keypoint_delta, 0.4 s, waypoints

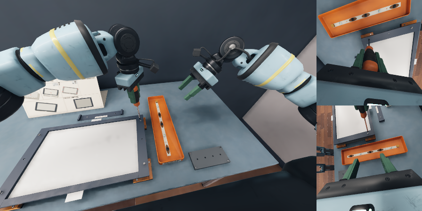R 112 279 366, -64 76 -11, -18 -1 98, 62. L -95 286 335, 0 100 0, -31 0 -95, 29. Base. Head -10 45. Camera 493, 0 70 71, 100 0 0

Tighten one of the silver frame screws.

R500500500500500500500500500 L502500499526501530473501470 B500500500
